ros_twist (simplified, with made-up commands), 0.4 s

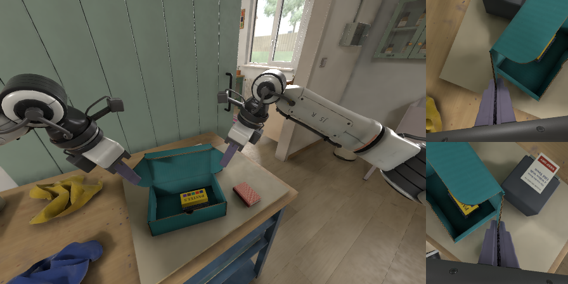R 546 -65 150, 23 30 -93, 86 -50 5, 2. L 482 196 151, 34 -16 -93, -53 -85 -5, 2. Base. Camera 160 -5 451, 86 -5 -51, -6 -100 0

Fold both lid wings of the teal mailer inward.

right_twist: {linear: {x: -0.037, y: 0.021, z: -0.009}, angular: {x: 0.11, y: -0.12, z: -0.68}}
right_gripper: {position: 0.000}
left_twist: {linear: {x: -0.024, y: -0.036, z: -0.008}, angular: {x: -0.02, y: -0.15, z: 0.69}}
left_gripper: {position: 0.000}
cmd_vel: {linear: {x: 0.000, y: 0.000}, angular: {z: 0.000}}
